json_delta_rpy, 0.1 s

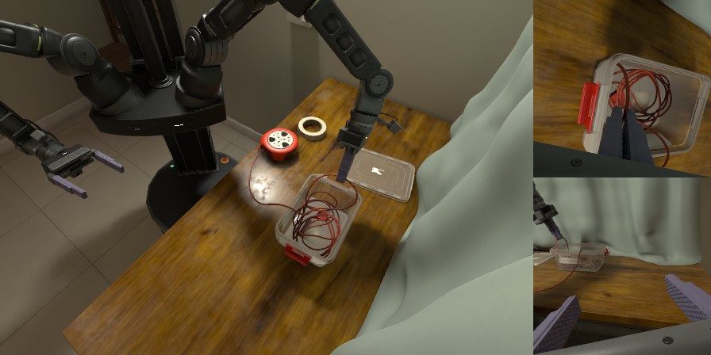R 409 -126 158, 57 81 -12, 81 -54 23, 110. L 491 543 148, 39 -24 -89, 65 -61 45, 4. Camera 895 267 742, -59 9 -80, 15 99 0

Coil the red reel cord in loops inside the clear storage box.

{"right": {"position": {"x": 0.0, "y": 0.1, "z": 0.0}}, "left": {"position": {"x": 12.8, "y": -6.5, "z": 7.5}, "rotation": {"roll": 2.8, "pitch": 1.8, "yaw": 0.6}, "grip": 0.00}}
